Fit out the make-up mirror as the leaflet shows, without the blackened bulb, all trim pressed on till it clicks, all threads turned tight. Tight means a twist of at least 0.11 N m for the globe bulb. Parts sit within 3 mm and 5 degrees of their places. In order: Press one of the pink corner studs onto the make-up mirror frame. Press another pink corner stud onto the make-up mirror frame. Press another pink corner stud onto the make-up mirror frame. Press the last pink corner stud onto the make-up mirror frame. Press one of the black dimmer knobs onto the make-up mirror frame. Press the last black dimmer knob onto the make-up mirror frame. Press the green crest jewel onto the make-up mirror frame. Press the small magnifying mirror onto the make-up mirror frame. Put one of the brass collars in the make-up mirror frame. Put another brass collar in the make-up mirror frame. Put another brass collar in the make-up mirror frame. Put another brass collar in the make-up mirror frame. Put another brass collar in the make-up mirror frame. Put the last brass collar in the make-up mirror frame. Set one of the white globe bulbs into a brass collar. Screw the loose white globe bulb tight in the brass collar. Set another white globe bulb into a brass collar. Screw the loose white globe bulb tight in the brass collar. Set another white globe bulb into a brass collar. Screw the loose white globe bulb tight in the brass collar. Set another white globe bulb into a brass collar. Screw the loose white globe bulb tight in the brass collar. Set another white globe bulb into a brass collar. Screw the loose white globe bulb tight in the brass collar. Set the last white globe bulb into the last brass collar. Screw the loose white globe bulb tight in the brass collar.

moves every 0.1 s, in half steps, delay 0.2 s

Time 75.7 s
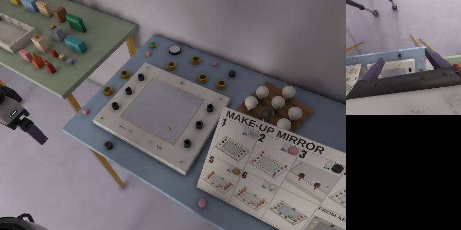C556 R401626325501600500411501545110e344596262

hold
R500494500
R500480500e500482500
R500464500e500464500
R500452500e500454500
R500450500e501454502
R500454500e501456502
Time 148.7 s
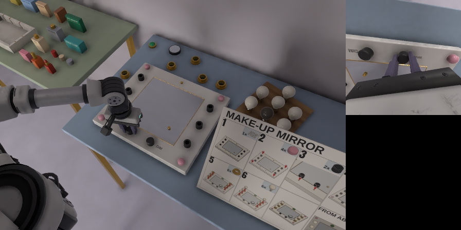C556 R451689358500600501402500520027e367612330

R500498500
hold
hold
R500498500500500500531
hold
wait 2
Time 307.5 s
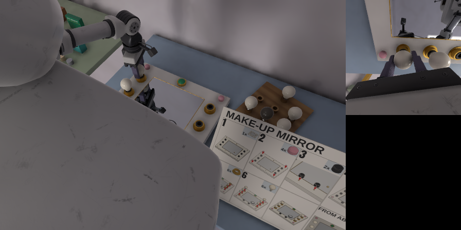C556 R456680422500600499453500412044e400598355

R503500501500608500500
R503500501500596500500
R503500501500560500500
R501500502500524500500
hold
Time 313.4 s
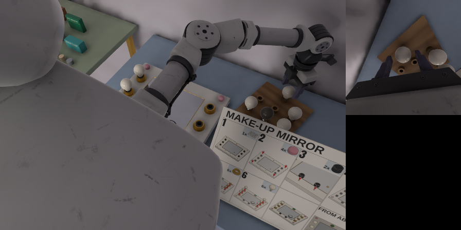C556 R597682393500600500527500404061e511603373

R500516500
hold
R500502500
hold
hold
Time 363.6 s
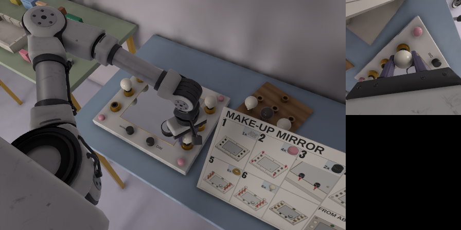C556 R502678344499600499412499453044e422587370

R500500500500606500500
R500500500500614500500
R499500498501614502500
R497500499501614502500
R497500499501614502500
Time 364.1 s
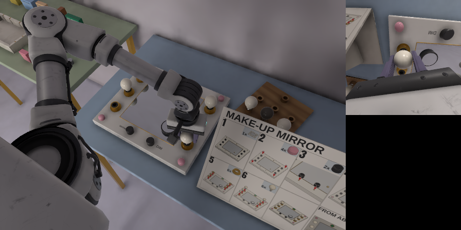C556 R502678344500600500411500545044e422587370

R498500501501614502500
R498500501501610502500
R498500501501588502500
R498500501501560502500
R498500501501530502500
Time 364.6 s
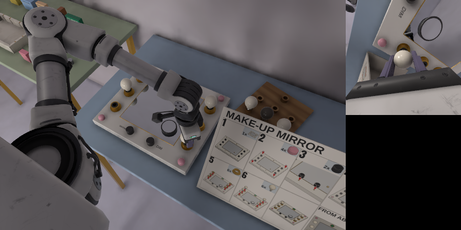C556 R502678344500600500482500598044e422588370

hold
hold
R498500501502500499510
R498500501502496499500
R498500501500484500500
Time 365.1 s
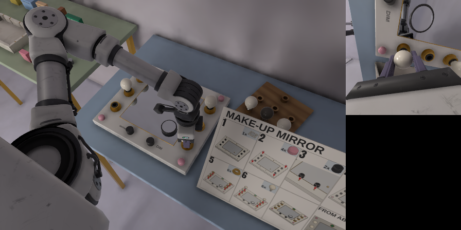C556 R502678344500600500510500600044e422587370

R498500501500470500500
R500500500500448500500
R500500500500426500500e498504501
R500500500500406500500
R500500500500394500500
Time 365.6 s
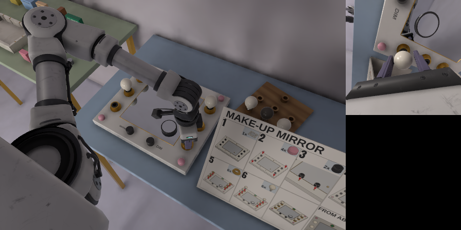C556 R502678344500600500473500596054e422588370

R500500500500388500500
R500500500500386500500
R500500500500386500500
R502500499500386500500
R502500499499386498500
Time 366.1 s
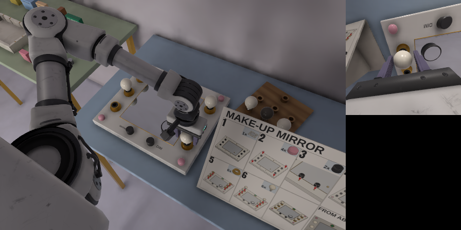C556 R501678344499600500404499529054e422587370

R500500500499392498500
R498500501500418500500e496504500
R500500500500450500500
R502500499500476500500
hold
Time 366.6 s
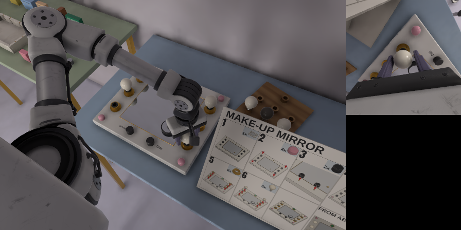C556 R502678344500600499413499450054e421588370

hold
hold
R500500500500502500487
R500500500500504500500
R500500500500516500500
R500500500500530500500
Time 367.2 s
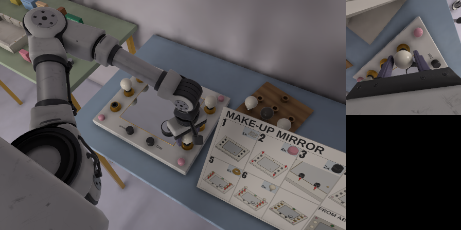C556 R502678344499600499414499448054e422588370

R500500500500552500500
R500500500500572500500
R500500500500592500500
R500500500500606500496
R500500500501612502500
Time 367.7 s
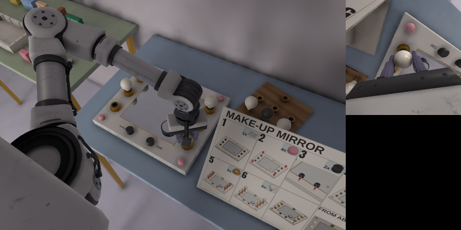C556 R502678344499600499401499490044e422588370

R500500500501614502500
R500500500500614500500
R500500500500614500500
R500500500501614502500
R500500500501610502500
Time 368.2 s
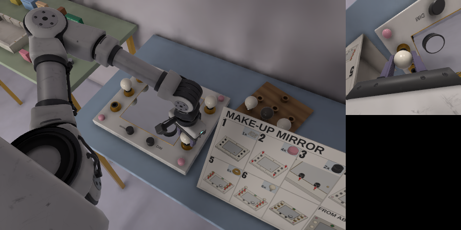C556 R502678344500600500448500586043e422588370

R500500500500578500500
R500500500502542499500
R500500500502518499500
hold
hold
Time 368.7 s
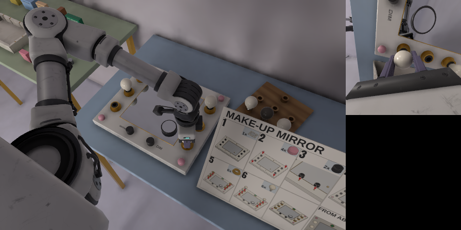C556 R502678344500600500506500600043e422588370

R498500501501498502510
R500500500501494502500
R500500500500484500500
R500500500502470499500
R500500500502448499500
R500500500500428500500
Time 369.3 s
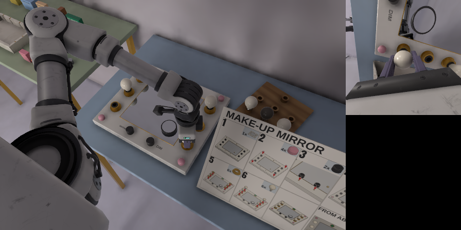C556 R502678344500600500498500600050e422588370

R500500500500408500500
R500500500500394500500
R500500500499388498500
R500500500499386498500
R500500500500386500500
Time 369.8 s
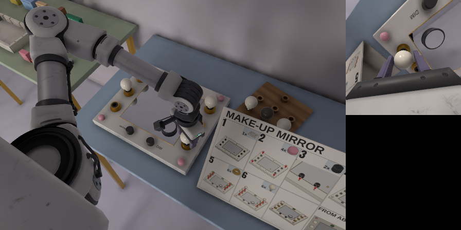C556 R502678344499600500429499570053e422588370

R500500500500386500500e498506501
R500500500499386498500
R500500500499390498500
R500500500500418500500
R500500500500448500500
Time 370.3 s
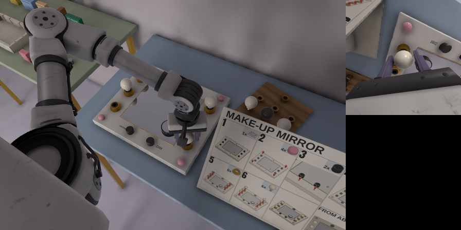C556 R502678344500600499403500474053e421588370

R500500500500476500500
R500500500500492500500
hold
hold
R500500500500502500487
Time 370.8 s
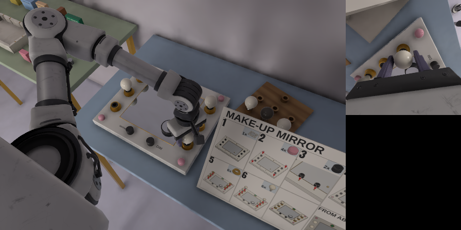C556 R502678344500600499418499443053e422588370

R500500500500504500500
R500500500500516500500
R500500500500530500500
R500500500500552500500
R500500500500572500500
R500500500500592500496
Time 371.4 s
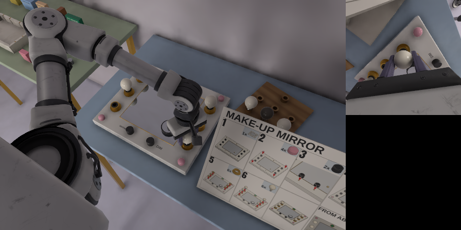C556 R502678344500600499410499457044e422588370

R500500500501606502500
R500500500501614502500
R500500500501614502500
R500500500501614502500
R498500501501614502500
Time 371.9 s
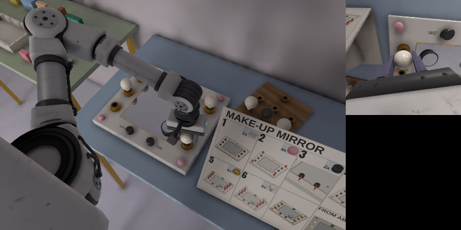C556 R502678344500600500406500535043e422588370

R498500501501614502500
R498500501501610502500
R500500500501588502500
R500500500501560502500
R500500500503530501500
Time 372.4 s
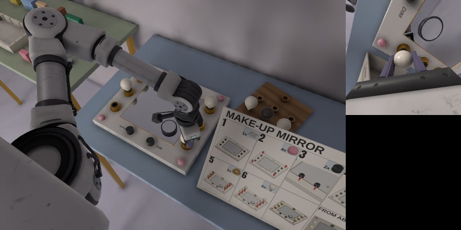C556 R502678344500600500482500598043e422588370

hold
hold
R498500501500500500510
R498500501500496500500
R500500500502484499500
R500500500502470499500
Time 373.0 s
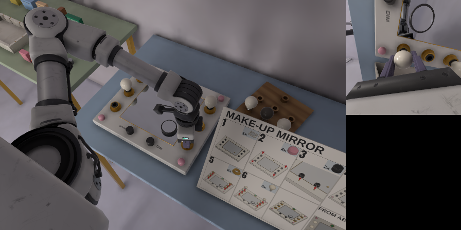C556 R502679344500600500509500600043e422588370

R500500500500448500500
R500500500500428500500
R500500500500408500500
R500500500500394500500
R500500500499388498500
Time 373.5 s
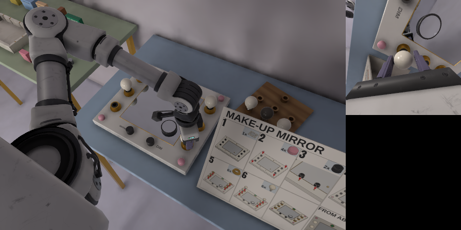C556 R502679344500600501465499594053e422588370

R500500500499386498500
R500500500500386500500e497508502
R500500500500386500500
R500500500499386498500
R500500500499390498500
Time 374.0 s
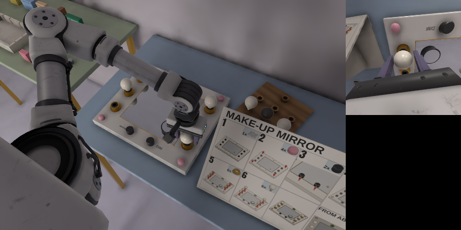C556 R502679344499600500404499529053e422588370

R500500500500418500500
R500500500500450500500
R500500500500478500500
hold
R500500500500500500500
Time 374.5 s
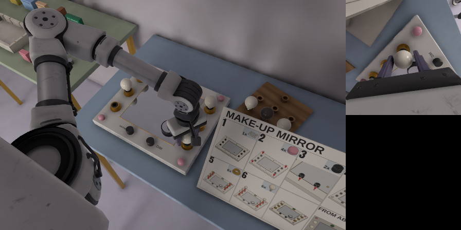C556 R502679344500600500413499450053e422588370

hold
R500500500500500500487
hold
R500500500500504500500
R500500500500516500500
R500500500500530500500
R500500500500552500500
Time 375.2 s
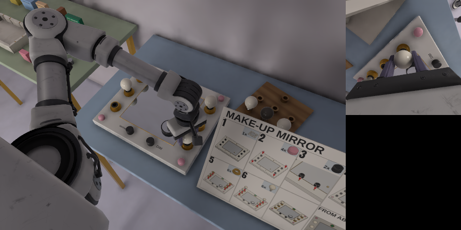C556 R502679344500600500412499452044e422588370

R500500500500572500496
R500500500500592500500
R500500500500606500500
R499500498501612502500
R499500498501614502500
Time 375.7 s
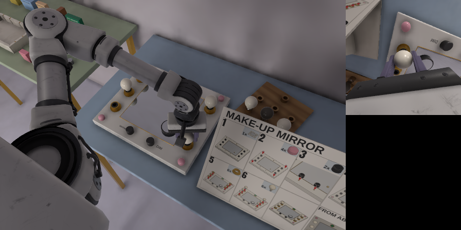C556 R502679344500600500400500510043e422588370

R499500498501614502500
R498500501501614502500
R498500501501614502500
R498500501501608502500
R498500501501578502500
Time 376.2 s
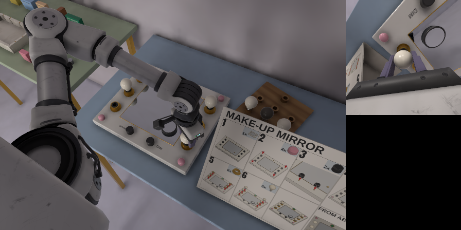C556 R502679344500600500458500591043e422588370

R498500501501544502500
R498500501501518502500
hold
hold
R498500501502498499510
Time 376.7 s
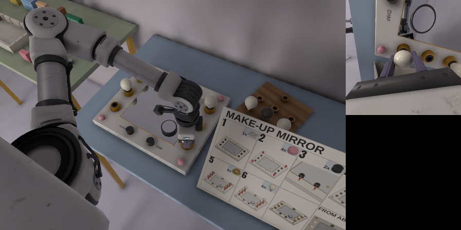C556 R502679344500600500506500600043e422588370

R498500501502494499500
R498500501501484502500
R498500501501470502500
R500500500500448500500
R500500500500426500500
R500500500500406500500
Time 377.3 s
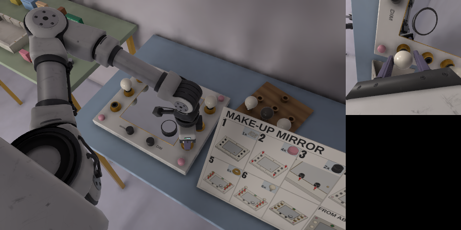C556 R502679344499600500491500600053e422588370

R500500500502394499500e498506501
R500500500502388499500
R500500500499386498500
R500500500499386498500
R500500500499386498500
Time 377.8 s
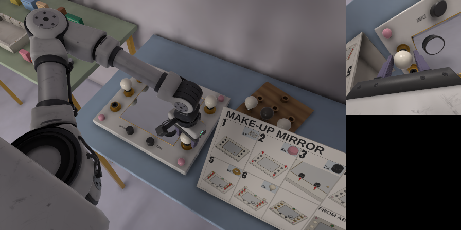C556 R502679344499600500416499554053e422589371

R502500499500386500500
R502500499500390500500
R500500500500416500500
R498500501499448498500
R500500500499476498500
